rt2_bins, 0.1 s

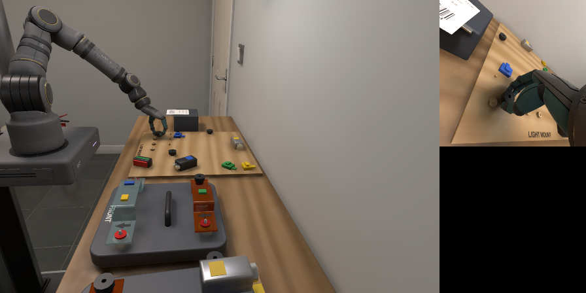R 385 242 35, 0 0 -100, 91 -42 0, 21, tips 13 23 104, 20 57 105, 5 56 105. Base. Camera 484 -784 424, 14 91 -40, 99 -13 5

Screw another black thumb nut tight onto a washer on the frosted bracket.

0 127 116 135 128 128 120 236 128 128 128 128 128 128 128 128 128 128 128 128
